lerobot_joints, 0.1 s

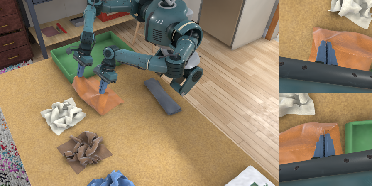R joints 100 10 -100 75 -96 72 55, 583 7 104, 36 7 -93, 21 -98 0, 3. L joints 103 42 -100 101 -102 80 72, 539 197 114, 37 8 -93, 21 -98 0, 2. Torso joints 273. Base. Camera 868 1104 999, -37 -62 -69, -86 51 1
{"right_j1.pos": 99.9, "right_j2.pos": 10.5, "right_j3.pos": -99.5, "right_j4.pos": 74.8, "right_j5.pos": -96.3, "right_j6.pos": 72.2, "right_j7.pos": 54.7, "right_grip.pos": 2, "left_j1.pos": 102.7, "left_j2.pos": 42.4, "left_j3.pos": -99.7, "left_j4.pos": 101.4, "left_j5.pos": -102.0, "left_j6.pos": 80.0, "left_j7.pos": 72.3, "left_grip.pos": 2, "t1.pos": 273.2, "forward.pos": 0.0, "left.pos": 0.0, "turn_left.pos": 0.0}

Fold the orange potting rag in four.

{"right_j1.pos": 100.4, "right_j2.pos": 12.8, "right_j3.pos": -101.4, "right_j4.pos": 80.9, "right_j5.pos": -97.0, "right_j6.pos": 70.7, "right_j7.pos": 58.0, "right_grip.pos": 4, "left_j1.pos": 102.0, "left_j2.pos": 43.1, "left_j3.pos": -100.3, "left_j4.pos": 104.8, "left_j5.pos": -103.0, "left_j6.pos": 80.2, "left_j7.pos": 76.0, "left_grip.pos": 3, "t1.pos": 273.4, "forward.pos": 0.0, "left.pos": 0.1, "turn_left.pos": 0.0}
